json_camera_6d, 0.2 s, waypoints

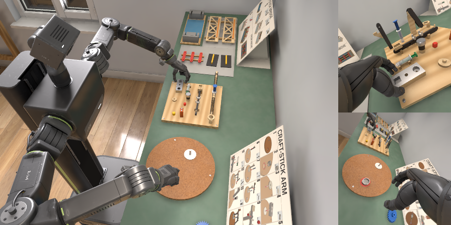R -11 233 870, 5 64 77, 71 -57 42, 47, tips 13 10 104, 20 69 106, 5 69 105, -9 34 55, -18 33 50. L 63 -175 1428, 2 81 58, -99 -8 14, 43, tips 13 -12 105, 20 -68 105, 5 -68 105, -8 -34 55, -18 -33 49. Base. Camera 1014, -5 -64 -77
{"right": {"position": [-0.011, 0.233, 0.870], "rotation": [-0.702, -0.522, 0.484, 0.710, -0.565, 0.421], "gripper": 0.047, "thumb": [0.013, 0.010, 0.104], "index": [0.020, 0.069, 0.106], "middle": [0.005, 0.069, 0.105], "ring": [-0.009, 0.034, 0.055], "little": [-0.018, 0.033, 0.050]}, "left": {"position": [0.063, -0.175, 1.428], "rotation": [-0.160, 0.577, -0.801, -0.987, -0.080, 0.139], "gripper": 0.043, "thumb": [0.013, -0.012, 0.105], "index": [0.020, -0.068, 0.105], "middle": [0.005, -0.068, 0.105], "ring": [-0.008, -0.034, 0.055], "little": [-0.018, -0.033, 0.049]}, "base": [0.000, 0.000, 0.000]}

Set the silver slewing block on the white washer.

{"right": {"position": [-0.011, 0.233, 0.869], "rotation": [-0.702, -0.522, 0.484, 0.710, -0.565, 0.420], "gripper": 0.047, "thumb": [0.013, 0.010, 0.104], "index": [0.020, 0.069, 0.106], "middle": [0.005, 0.069, 0.105], "ring": [-0.009, 0.034, 0.055], "little": [-0.018, 0.033, 0.050]}, "left": {"position": [0.064, -0.169, 1.434], "rotation": [-0.159, 0.577, -0.801, -0.987, -0.080, 0.138], "gripper": 0.048, "thumb": [0.013, -0.009, 0.104], "index": [0.020, -0.070, 0.105], "middle": [0.005, -0.070, 0.105], "ring": [-0.009, -0.034, 0.056], "little": [-0.018, -0.033, 0.049]}, "base": [0.000, 0.000, 0.000]}
